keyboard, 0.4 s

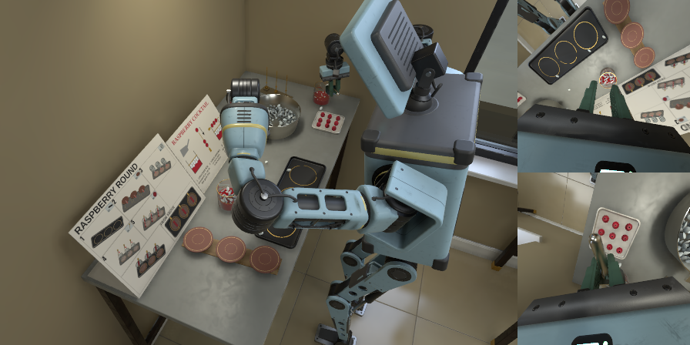R 328 961 1344, 14 99 -10, -98 12 -17, 15. L -26 782 802, 0 100 0, -94 0 -35, 25. Base. Camera 1970, 1 74 68, 100 -1 0

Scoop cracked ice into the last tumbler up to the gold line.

R> a1 r8 w6 k6 l1 x15
